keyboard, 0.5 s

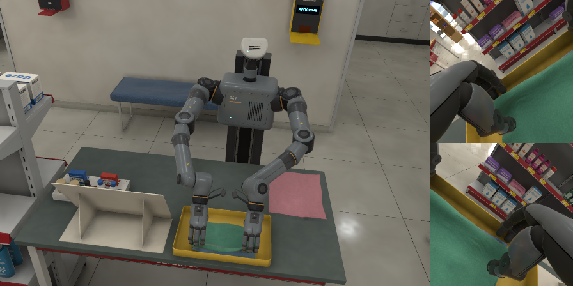R -4 1148 1068, -1 100 -6, -11 -6 -99, 44, tips 17 17 124, 26 77 124, 6 77 124, -15 77 121. L 177 1149 1046, -2 100 -4, 12 5 99, 44, tips 17 -16 124, 26 -77 125, 6 -77 125, -15 -77 121. Base. Camera 1200, 2 55 84, 100 -4 0

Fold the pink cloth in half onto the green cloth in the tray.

R> r1 s1 k1 L> r2 s1 k1
